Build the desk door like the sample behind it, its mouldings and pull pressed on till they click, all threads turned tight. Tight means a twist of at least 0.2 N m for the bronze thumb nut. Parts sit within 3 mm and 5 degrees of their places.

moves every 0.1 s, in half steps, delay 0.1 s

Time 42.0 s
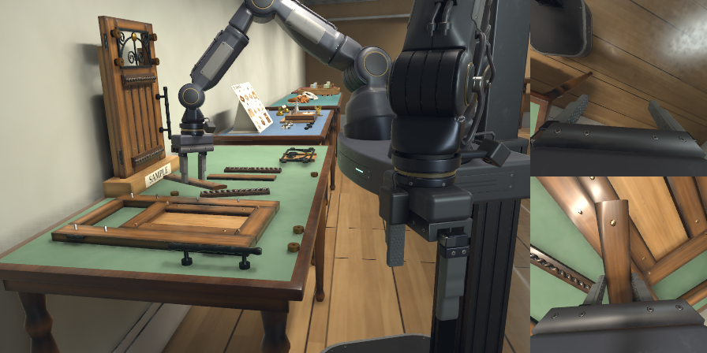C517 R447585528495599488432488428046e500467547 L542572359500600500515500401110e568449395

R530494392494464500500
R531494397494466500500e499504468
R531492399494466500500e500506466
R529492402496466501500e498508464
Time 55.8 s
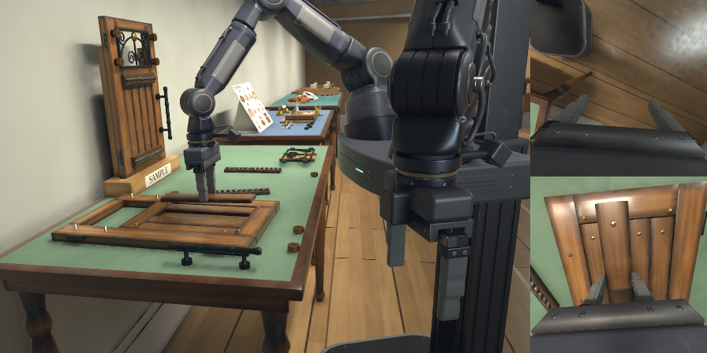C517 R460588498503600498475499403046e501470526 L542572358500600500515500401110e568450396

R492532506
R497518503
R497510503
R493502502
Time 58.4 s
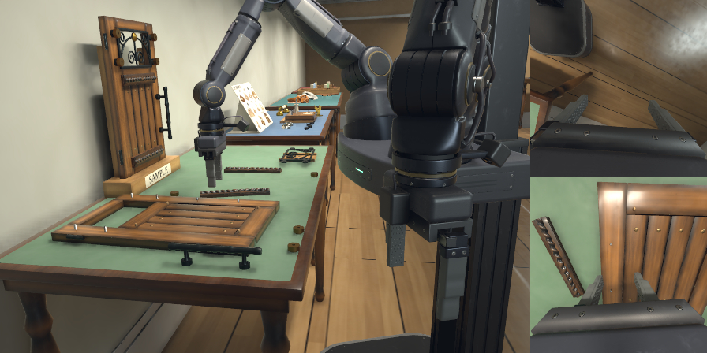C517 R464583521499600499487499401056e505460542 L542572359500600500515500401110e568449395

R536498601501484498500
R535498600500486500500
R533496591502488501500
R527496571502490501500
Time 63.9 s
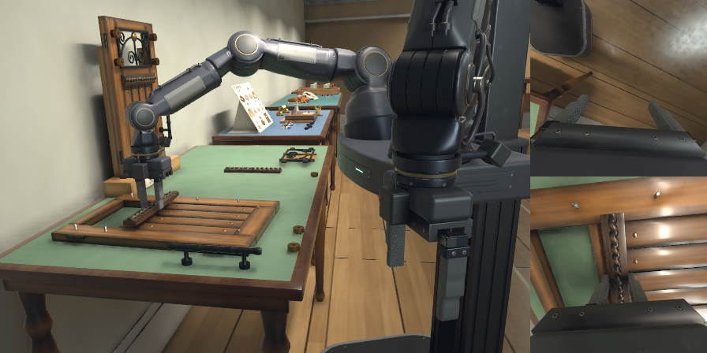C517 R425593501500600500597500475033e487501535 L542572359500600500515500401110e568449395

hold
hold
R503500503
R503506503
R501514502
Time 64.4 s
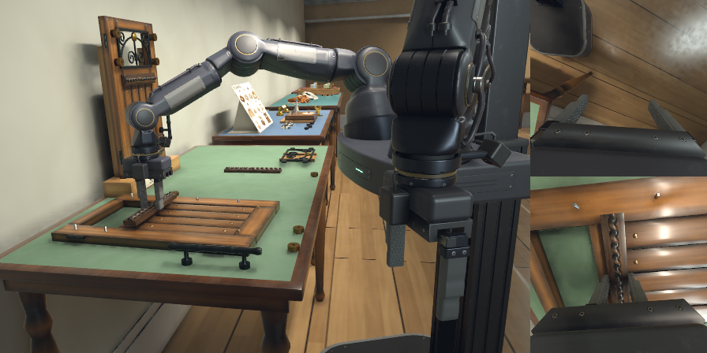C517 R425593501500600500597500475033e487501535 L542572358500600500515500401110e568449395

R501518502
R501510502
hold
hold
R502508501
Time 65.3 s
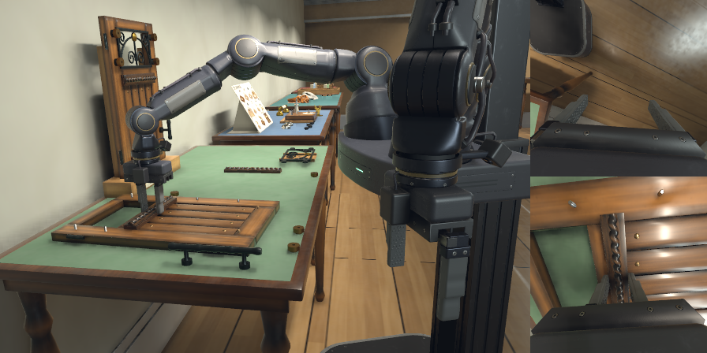C517 R424596501500600500597500474033e487503534 L542572358500600500515500401110e568449395

R501518502
hold
hold
R501508502
R503500503
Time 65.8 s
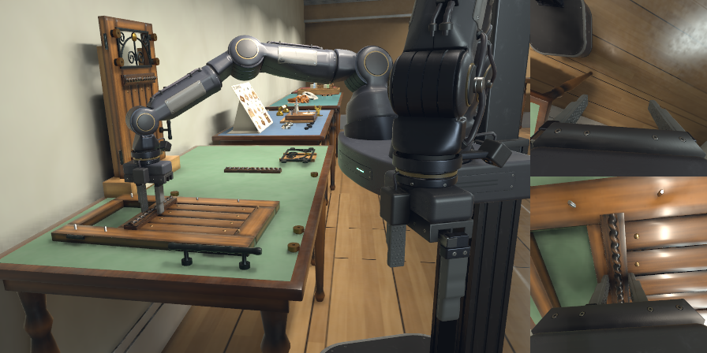C517 R424596501500600500597500474033e487504534 L542572358500600500515500401110e567450395

R503496503
R501494502
hold
R501492502
hold
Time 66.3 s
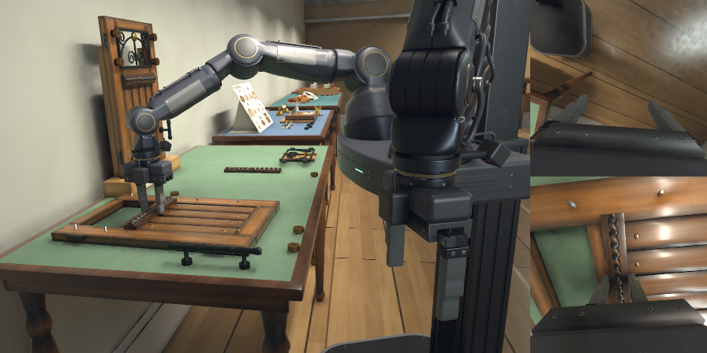C517 R425596501500600500597500474033e487502535 L541572358500600500515500401110e568449396

hold
R501494502498500499517
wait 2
R501494502500500500500
hold
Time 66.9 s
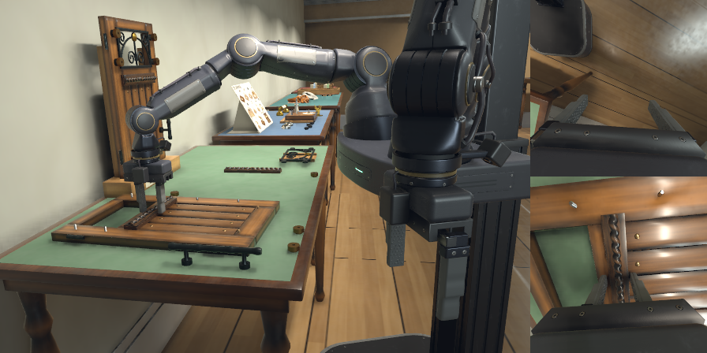C517 R424595501500600500597500474049e487502535 L542572359500600500515500401110e568449395

R504500501
R504490501
R504472501
R510454516500506500500
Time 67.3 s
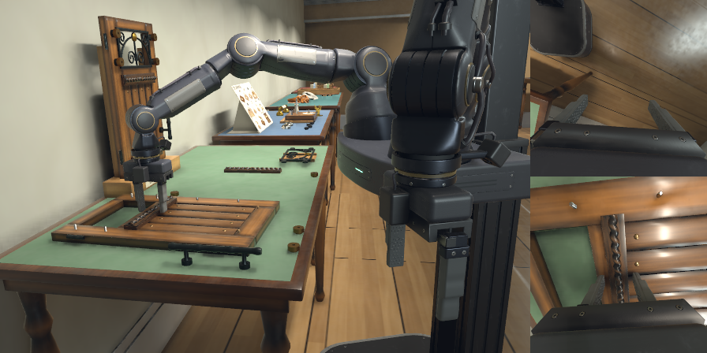C517 R425595501500600500597500474050e487502535 L541572359500600500515500401110e568449395

R522442538500514500500
R534444567500524500500
R547464585498532499500
R553482600500536500500
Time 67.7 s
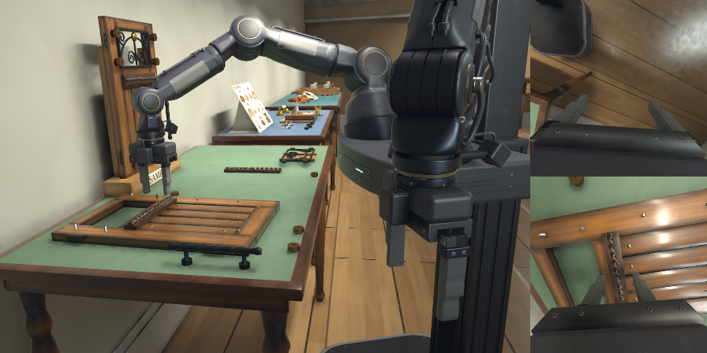C517 R428584508500600500594500465050e490488542 L542572358500600500515500401110e568449395

R555492602501538498500e529448571
R553498600501536498500
R553500600500536500500
R554500598500536500500
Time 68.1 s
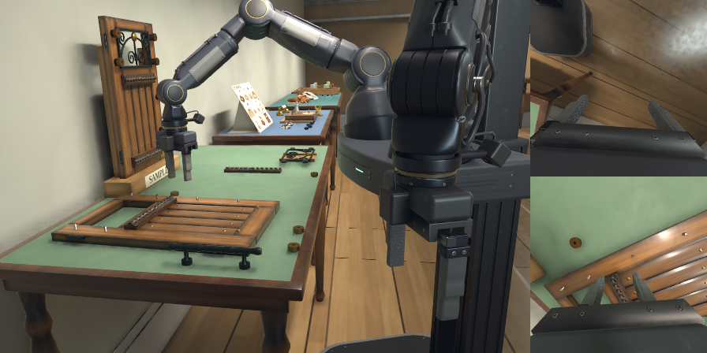C517 R439582530500600500581500441050e496476557 L542572359500600500515500401110e568449395

R555500600501536498500
R555500602501536498500
R553500600500536500500
R555498600500538500500
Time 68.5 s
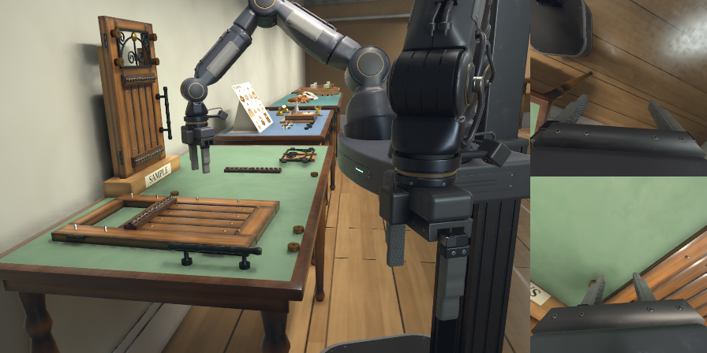C517 R451582551500600500562500422050e503468568 L542572359500600500515500401110e568449395

R554498598500536500500
R553500600500536500500
R554500598500536500500
R555500600501538498500
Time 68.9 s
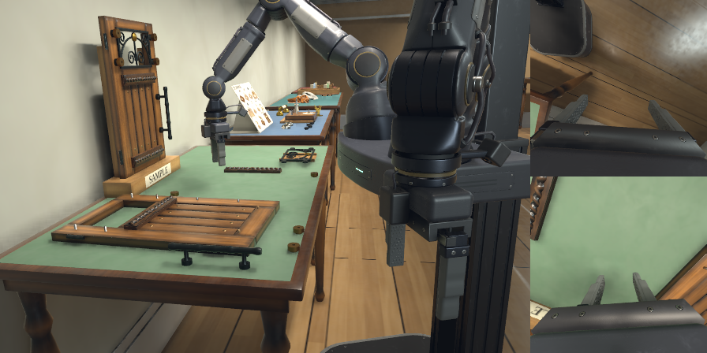C517 R462582572499600500538500408050e512463578 L542572359500600500515500401110e568449395

R552500597500536500500
R553500600500536500500
R554500598500536500500
R552500597500536500500
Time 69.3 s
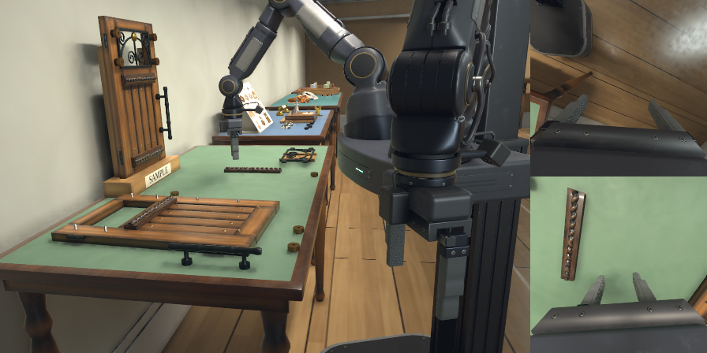C517 R473582594500600500511500401050e520461586 L542572359500600500515500401110e568449395

R553500600500536500500
R548498590500532500500
R539500570500526500500
R523500540500516500500
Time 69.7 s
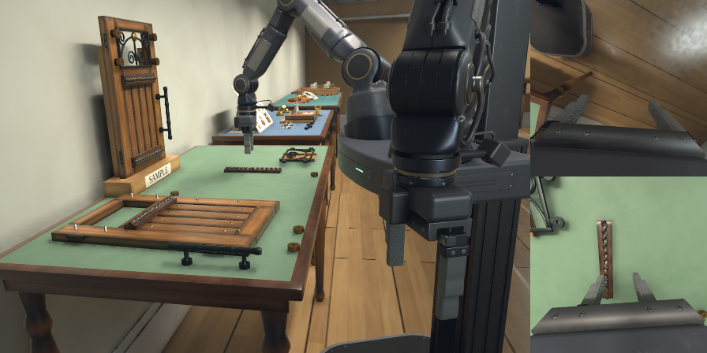C517 R484582615500600499485499401050e526461594 L542572359500600500515500401110e567449395

R511498518
R503498503
hold
hold
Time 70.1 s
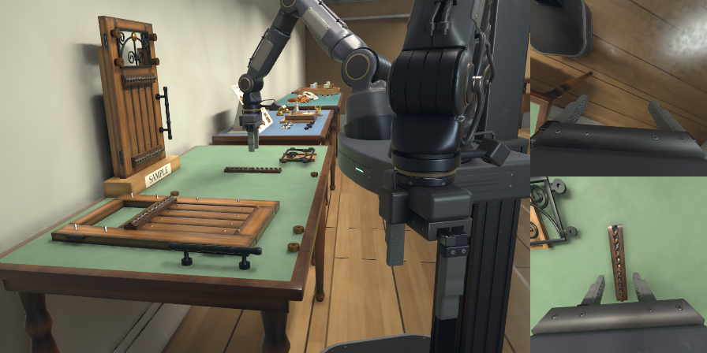C517 R487582620500600499478499402050e528462596 L541572359500600500515500401110e567450395

hold
hold
R501500496
hold
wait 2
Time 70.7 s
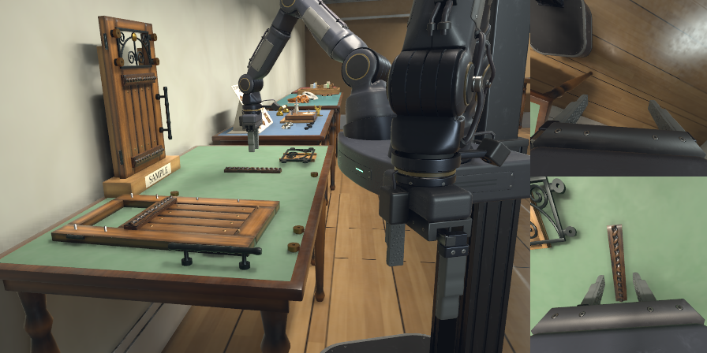C517 R487582620500600500478499402050e528462595 L541572359500600500515500401110e567449395

R498526501
R493554502
R491574503
R495574503
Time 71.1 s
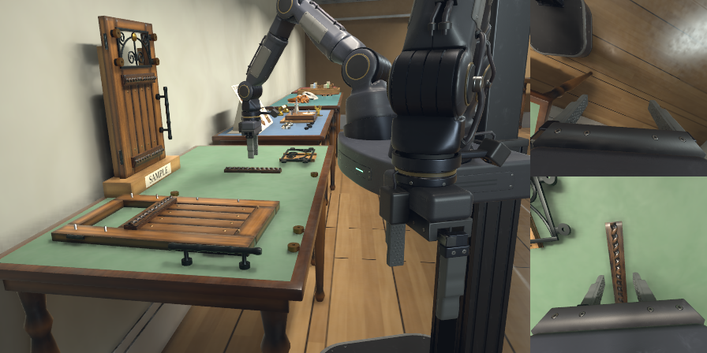C517 R486590620500600499478499402050e525466597 L542572359500600500515500401110e567450395

R499560502
R502536501
R502516501
hold
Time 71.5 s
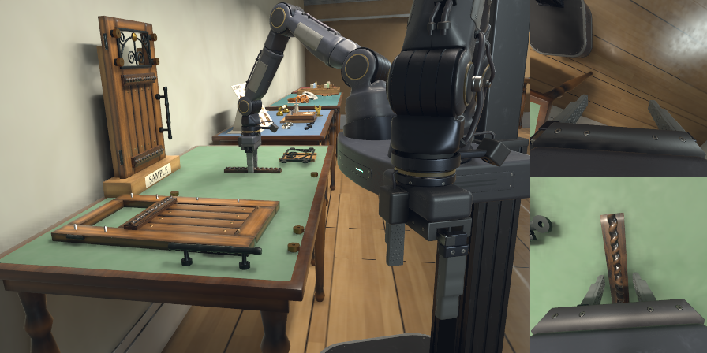C517 R485602620500600499478499402050e519475600 L541572359500600500515500401110e568449395

hold
R502498499500500500460
R502500499500500500460
R500500500500500500460
hold
R502498501500500500463
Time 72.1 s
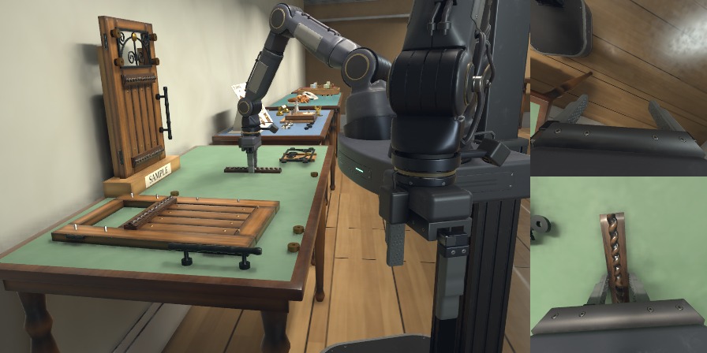C517 R485602620500600500478500402034e519476600 L542572359500600500515500401110e568449395

hold
R502494499
R502482499
R502466494500498500500
R501450475500492500500
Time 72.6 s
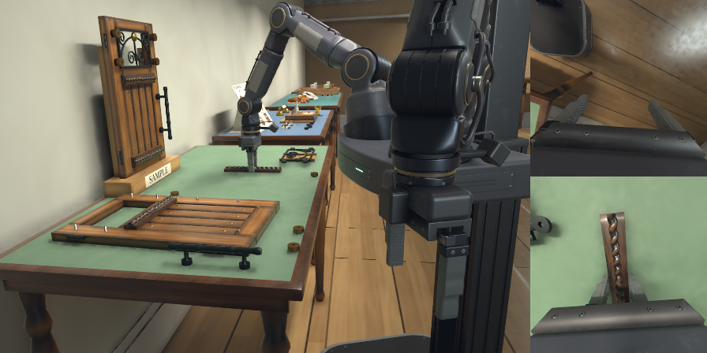C517 R485600620500600500478500402033e520474600 L541572359500600500515500401110e567449395

R501444448500484500500
R501454421500474500500
R502474402500468500500
R501486394500466500500
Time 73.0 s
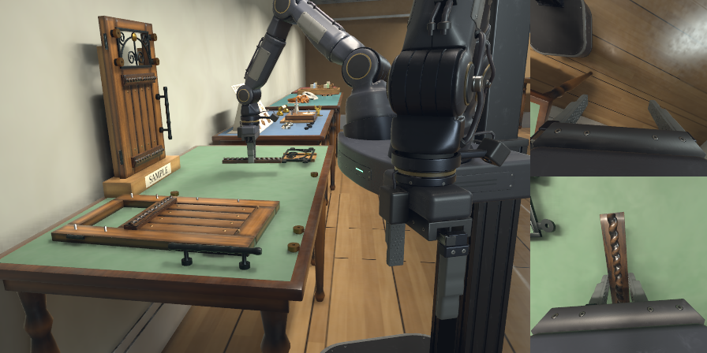C517 R485590610500600500489500401033e522465594 L542572359500600500515500401110e568449395

R502492396500466500500
R503496392500464500500
R503498394500466500500
R501498394498466499500
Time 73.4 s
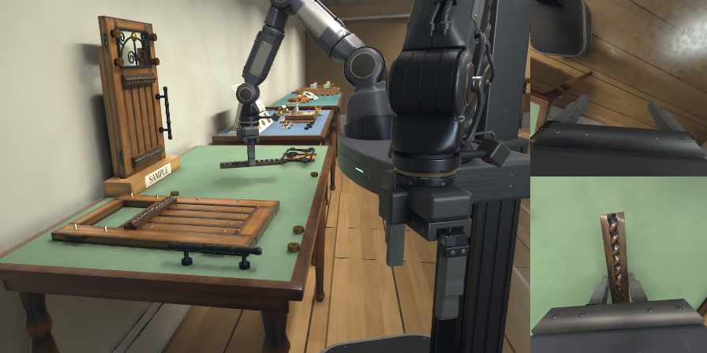C517 R485588587500600500516500401033e519459583 L541572359500600500515500401110e567449395

R503498394498466499500
R503496392498464499500
R502496396500466500500
R502496396500466500500
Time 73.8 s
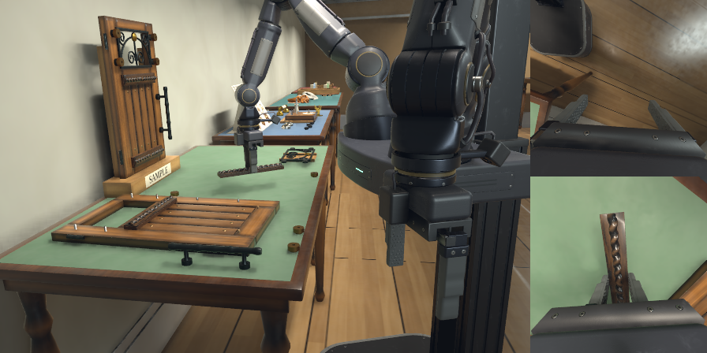C517 R486588564500600500540500409033e514457571 L541572359500600500515500401110e568449395

R503498394498466499500e482500442
R503498394498466499500e483504445
R502498396499466502500e484504441
R502496396499466502500e486504437
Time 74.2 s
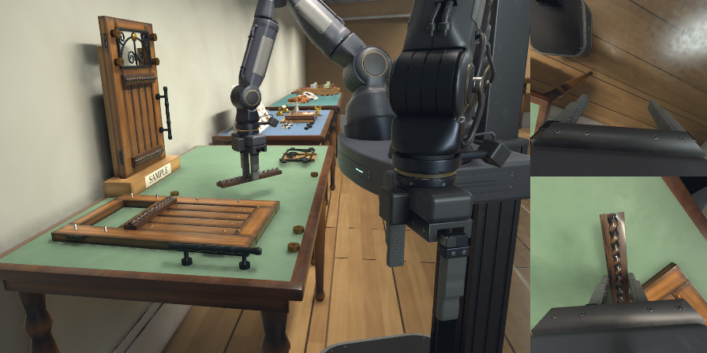C517 R486588541501600500563499422033e510457558 L542572359500600500515500401110e568450396

R501496394498466499500
R500496398498466499500
R502498396500466500500
R502498396500466500500
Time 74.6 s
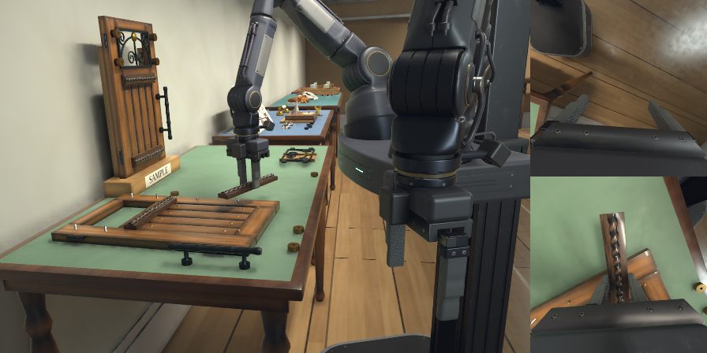C517 R486587518501600499580499440033e507458544 L542572359500600500515500401110e568449395

R503500394498464499500
R502504396498466501500
R500512402499468502500
R502522432500476500500
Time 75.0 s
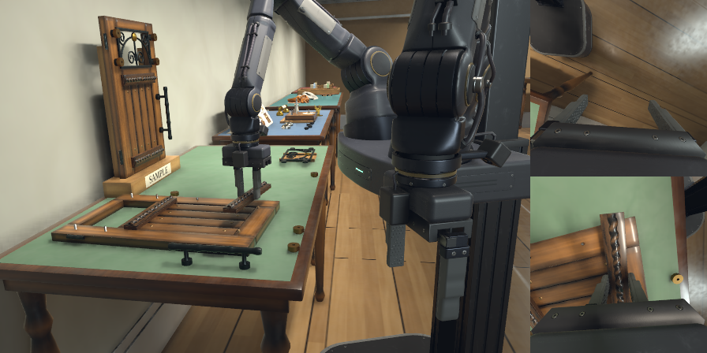C517 R486588495501600500593499463033e505462531 L542572359500600500515500401110e568449395

R501530461498486499500
R500520487
hold
R501498502
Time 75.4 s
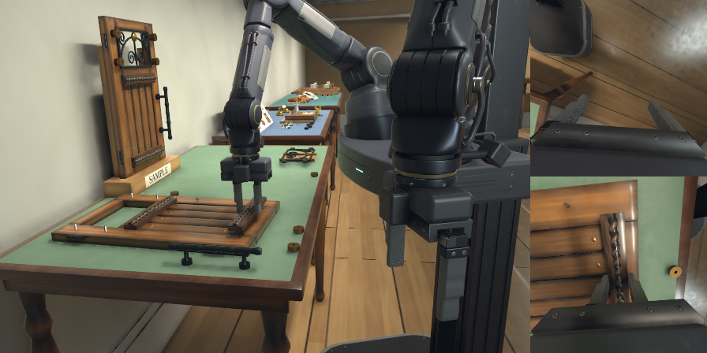C517 R486593484501600499597499474033e503468524 L541572359500600500515500401110e568449395

hold
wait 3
R501498504
hold
hold
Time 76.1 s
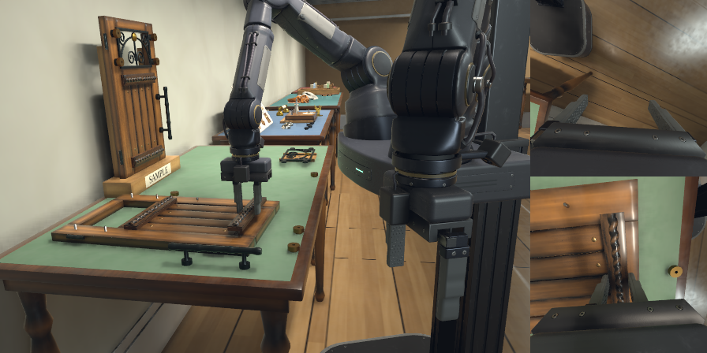C517 R486593485501600499597499474033e503468524 L542572358500600500515500401110e568449395

hold
R501502502
R501508502
R501514502
R502518501
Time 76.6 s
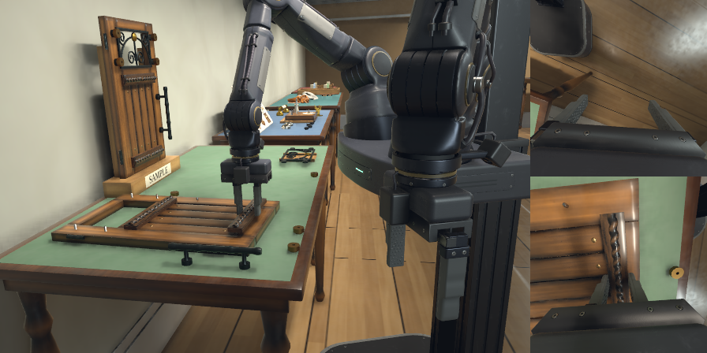C517 R486594485501600499597499474033e502469524 L542572358500600500515500401110e568449395

R502512501
hold
R501502502500498500500
hold
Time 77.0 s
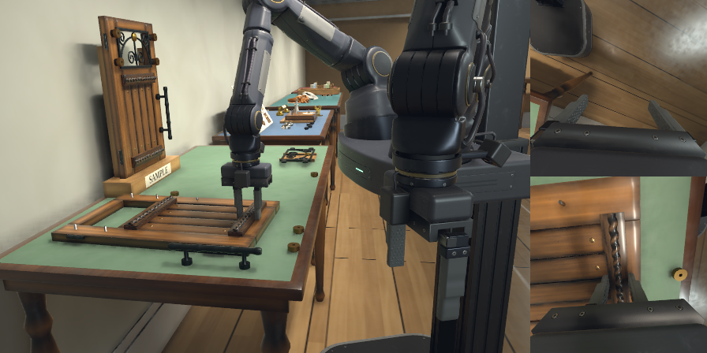C517 R486596485500600499597500474033e502470522 L542572359500600500515500401110e568449395

hold
R503506503
R503512503
R503516503
R503520503
hold
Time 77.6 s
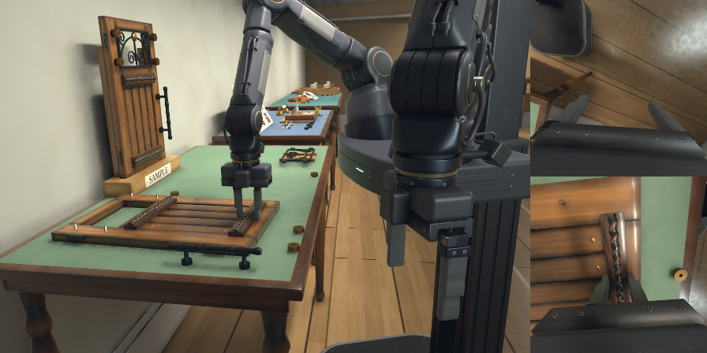C517 R486596485500600499597500475033e502471522 L542572359500600500515500401110e567449395

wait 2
R503510503
R503502503
R503498503
R503494503
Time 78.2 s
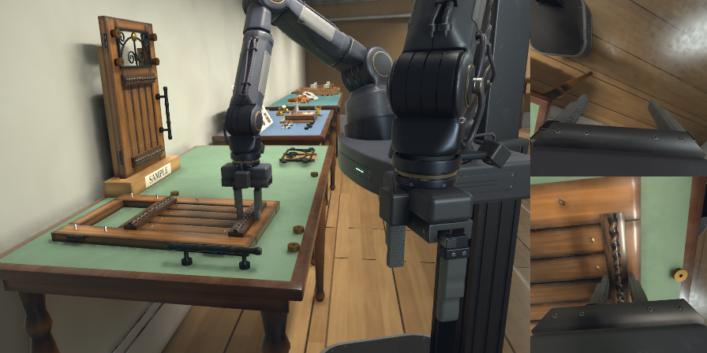C517 R486596485500600499597500475033e502470522 L541573358500600500515500401110e567450395

hold
hold
R501494502500500500513
R502494501
hold
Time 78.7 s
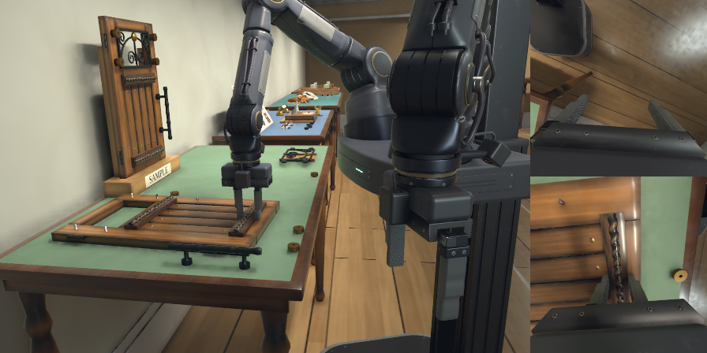C517 R487596485500600499597500475033e502470522 L542572358500600500515500401110e568449396

hold
R501496502
R501484502
R501466498500504500500
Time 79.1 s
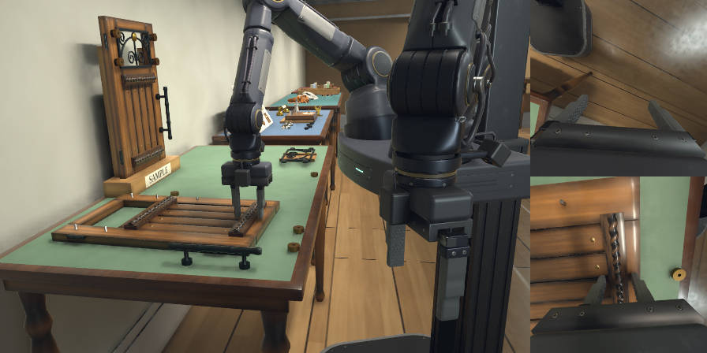C517 R487595485500600500597500475046e502470522 L542572358500600500515500401110e568449395

R495448482500520500500
R488440463500540500500
R482446440500560500500
R478460427500574500500
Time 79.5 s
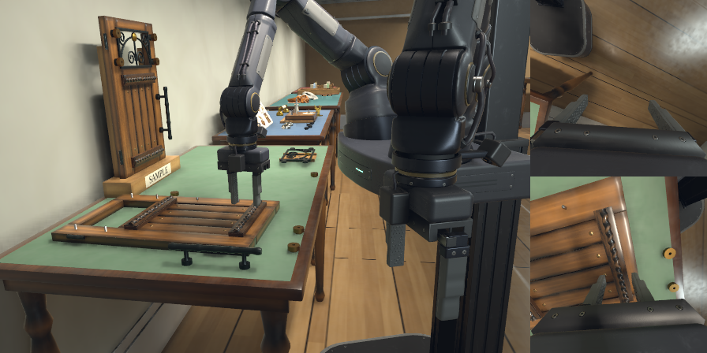C517 R485584479500600499589500455046e506464523 L542572359500600500515500401110e568449395

R474476419500578500500
R474482415500580500500
R475486415500580500500
R475488415500578500500
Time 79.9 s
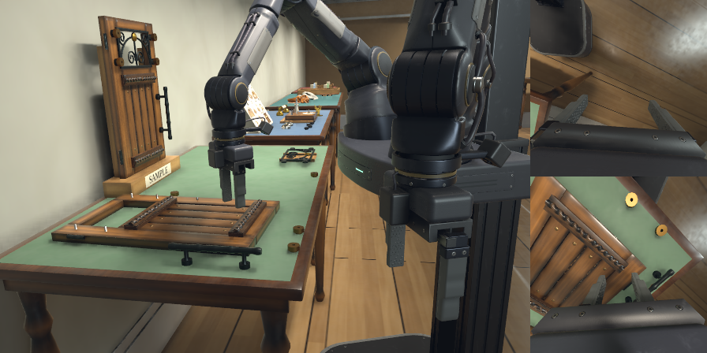C517 R479579460500600500549500413046e510466510 L542572358500600500515500401110e568449395

R474488415499578502500
R475488417499578502500
R480490433499564502500
R485494454500546500500
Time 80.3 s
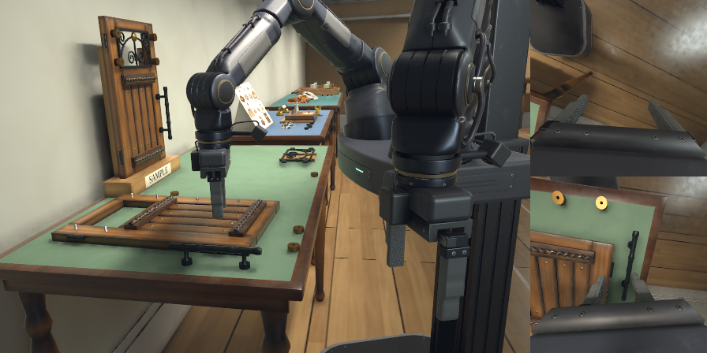C517 R474577442500600500494500400046e515475496 L542572358500600500515500401110e568449396

R492496477500524500500
hold
R502498501498500501500
R501498502
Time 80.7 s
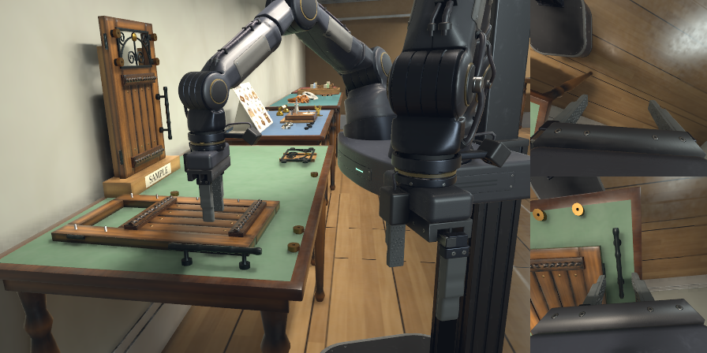C517 R472576437500600501479501402046e516480491 L542572359500600500515500401110e568449396

hold
R501502502
R497526503
R494554505
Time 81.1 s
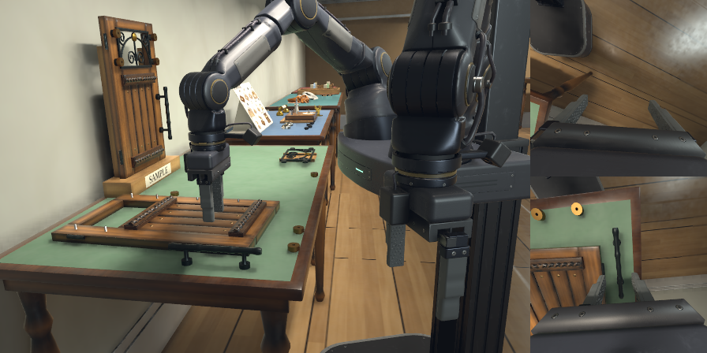C517 R472577437500600500479500402046e516480491 L542572358500600500515500401110e568449396

R494574505
R498574501
R499558502
R501538502
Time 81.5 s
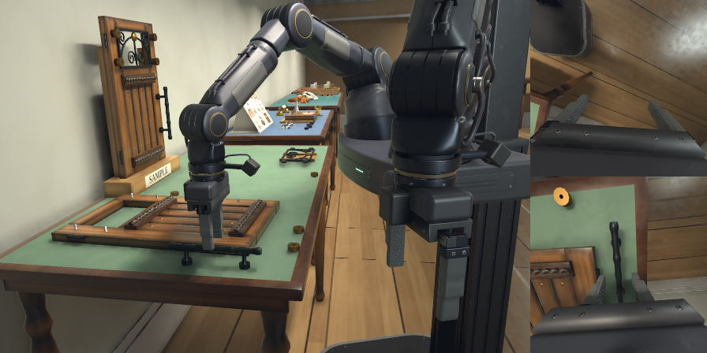C517 R471592438500600500479500402046e513489489 L542572358500600500515500401110e568449396

R501516502
hold
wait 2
R502498501500500500460
R502498501500500500460
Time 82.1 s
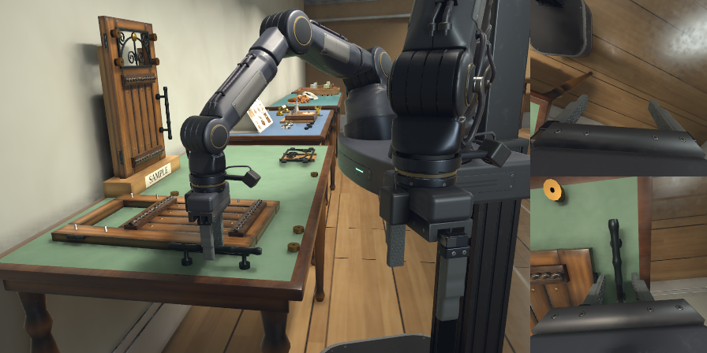C517 R471596438500600500479500402046e512492488 L542572358500600500515500401110e568449396

R501498502500500500460
hold
R501498502500500500464
hold
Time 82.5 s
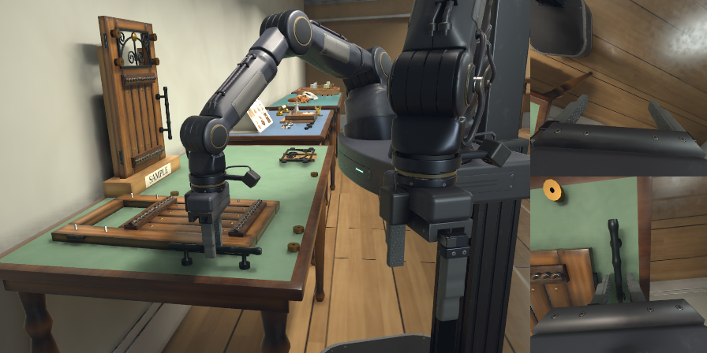C517 R471596438500600500479500402022e512492488 L542572358500600500515500401110e568449396

hold
hold
R503496503
R503482503
R501462504
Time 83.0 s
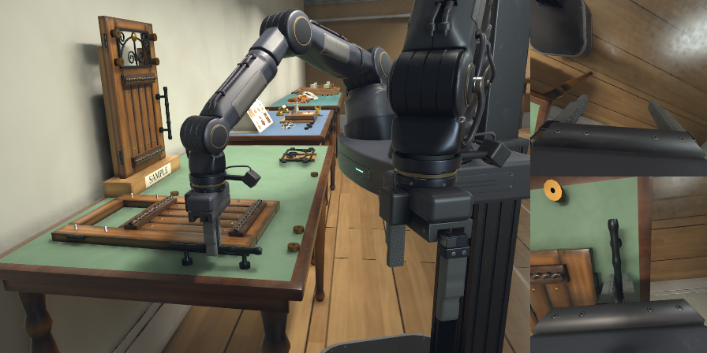C517 R471596438500600500479500402013e512492488 L542572358500600500515500401110e568449396

R498440520
R498430541500502500500
R496440570 L501498502
R494458594
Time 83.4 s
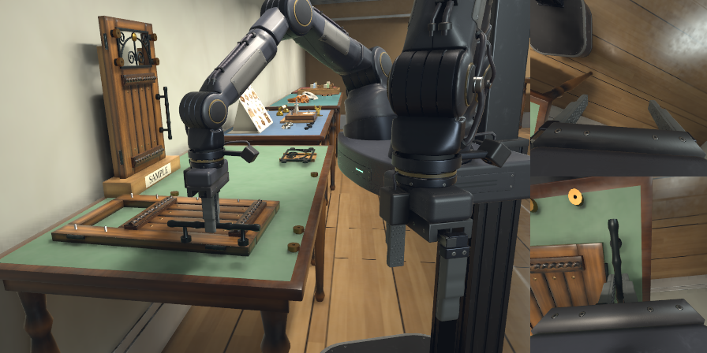C517 R470584443500600500478500402013e513483492 L542572358500600500515500401110e568449396

R493476606
R492486608500502500500e484456566
R493492606
R492494608500502500500
